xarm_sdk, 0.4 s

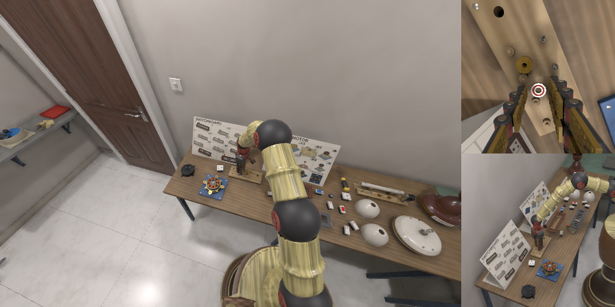R 671 163 48, -1 0 -100, -82 57 0, 32. Base. Camera 57 199 958, 64 4 -77, 7 -100 0
arm.set_servo_cartesian([671.1, 163.3, 47.8, 179.7, -0.5, -124.9])
arm.set_gripper_position(203)
base.move(0.0, 0.0, 0.0)

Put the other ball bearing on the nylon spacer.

arm.set_servo_cartesian([670.5, 163.4, 42.2, 179.6, 0.0, -124.9])
arm.set_gripper_position(0)
base.move(0.1, -0.1, 0.0)
